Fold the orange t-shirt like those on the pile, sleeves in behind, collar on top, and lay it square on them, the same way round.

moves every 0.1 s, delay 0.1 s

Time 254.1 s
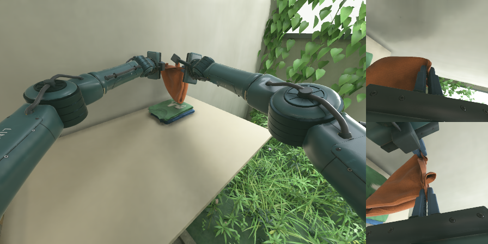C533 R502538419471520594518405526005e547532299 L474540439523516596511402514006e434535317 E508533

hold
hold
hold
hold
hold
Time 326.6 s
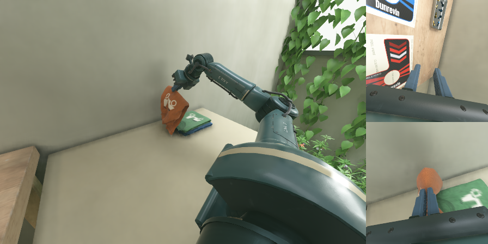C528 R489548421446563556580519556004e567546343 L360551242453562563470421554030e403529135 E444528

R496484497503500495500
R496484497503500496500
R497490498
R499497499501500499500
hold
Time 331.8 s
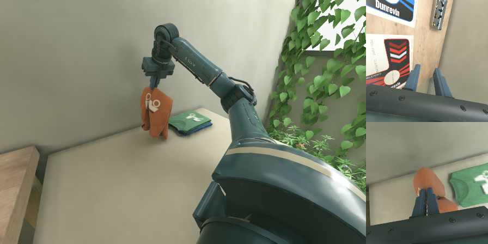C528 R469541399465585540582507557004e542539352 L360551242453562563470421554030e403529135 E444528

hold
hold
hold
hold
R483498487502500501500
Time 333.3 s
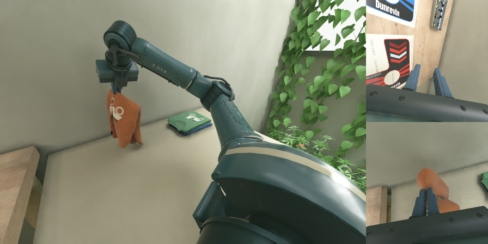C528 R438538377457574552582507557004e526537353 L360551242453562563470422554030e403529135 E444528

R488499491504500503500
R492499494505500503500
R495499497504500503500
R498501499502500504500
R502503502500500504500
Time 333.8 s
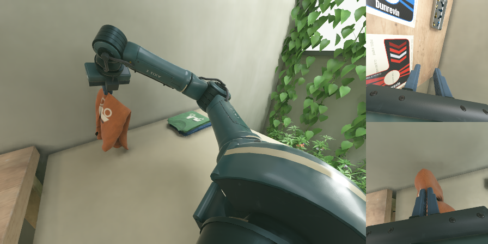C528 R433538373453567558581508557004e524538353 L360551242453562563470421554030e403529135 E444528

R504507504499500503500
R506510505499500503500
R507513505499500503500
R509514506499500503500
R510515507499500503500
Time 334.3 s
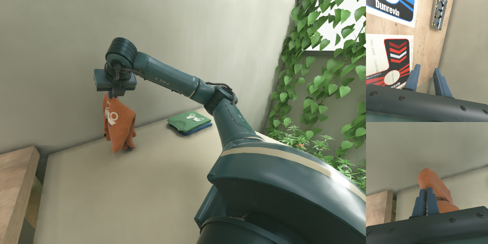C528 R435543376449565557581513557004e529541354 L360551242453562563470421554030e403529135 E444528

R510515508499500504500
R510516509497500505500
R512517510496500505500
R514518510496500506500
R516519512496500506500
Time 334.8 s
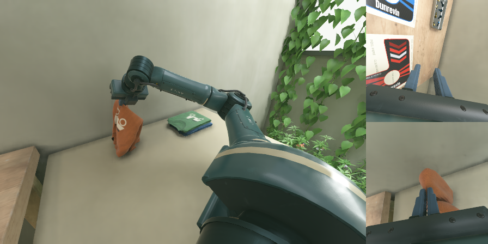C528 R441552380444563554580523556004e540546353 L360551242453562563470421554030e403529135 E444528

R517521514495499506500
R518522514495499506500
R518522514495500506500
R518522514496500506500
R518522514496500506500
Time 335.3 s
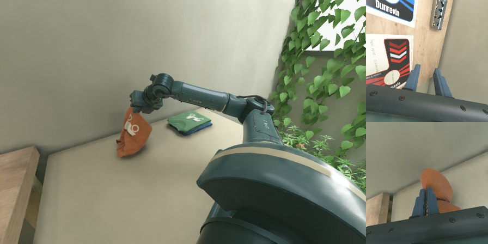C528 R452565389436560549576538554004e559548347 L360551242453562563470421554030e403529135 E444528

R517522513495500506500
R516522513495500506500
R515522513496500506500
R515523512496500505500
R514524511496500505500
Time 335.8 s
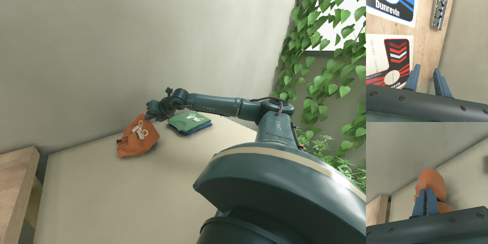C528 R460577396430556544571550550004e568547342 L360551242453562563470421554030e403529135 E444528

R514524511496500506500
R513521511496500506500
R513517511495500506500
R512514510496501505500
R512510510498501503500
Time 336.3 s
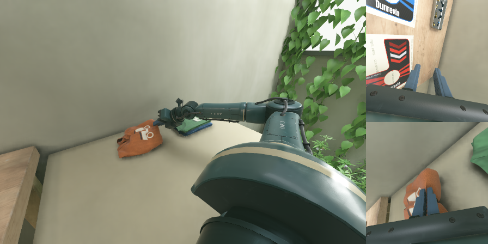C528 R467586401424551540565560546004e571546340 L360551242453562563470421554030e403529135 E444528

R510508509
R509506508
R509506507
R509504507
R508502506
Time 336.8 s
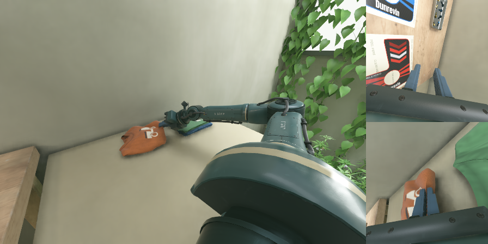C528 R472591405423551540564562546004e572546339 L360551242453562563470421554030e403529135 E444528

R505501504
hold
hold
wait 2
R503496501
R506491502e505501498
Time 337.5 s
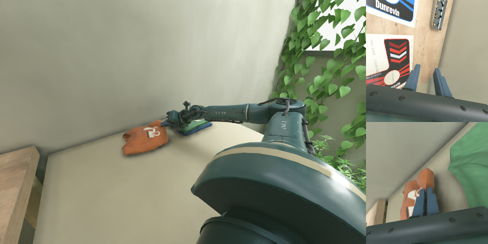C528 R474591406423551540564562546004e573546339 L360551242453562563470421554030e403529135 E444528

R509488504e506502496
R509489504
R509492504
R510495504
R511497505
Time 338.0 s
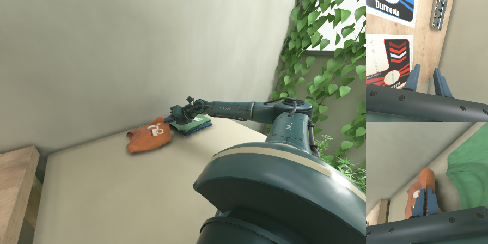C528 R479585408423550540564562546004e575546337 L360551242453562563470421554030e403529135 E444528

R511499506
R512500507
R513501507
R514500507
R514500507
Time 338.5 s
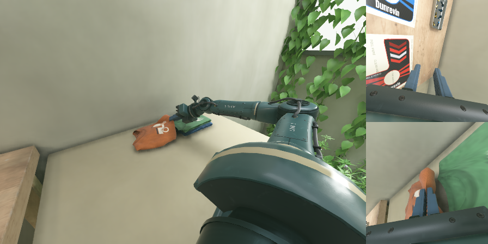C528 R485585412423550539564562546004e577546335 L360551242453562563470421554030e403529135 E444528

R514501508500501499500
R515501508
R516500509
R517500509
R517501510
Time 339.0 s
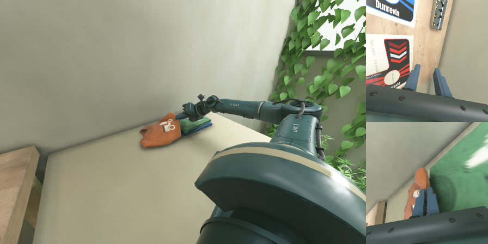C528 R493585416424551540565561546004e579546334 L360551242453562563470421554030e403529135 E444528

R516501509
R510500506
hold
hold
R500501500
hold
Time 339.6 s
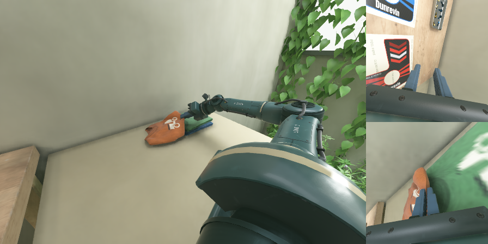C528 R499585419424551540564561546004e579546333 L360551242453562563470421554030e403529135 E444528

hold
L507500512502500497500
L514500524504501494500
L517501529505501493500
L516501528506501493500
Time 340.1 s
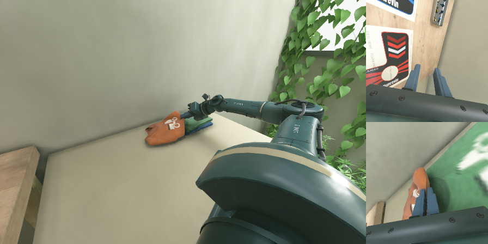C528 R499585419424551540565561546004e579546333 L363551247456562565467421552030e401527138 E444528

L517500527506501493500e493489516
L517501527505501492500e493489517
L517501528505501492500e493491518
L517502528506501493500e493493519
L517501527506501493500e493494519
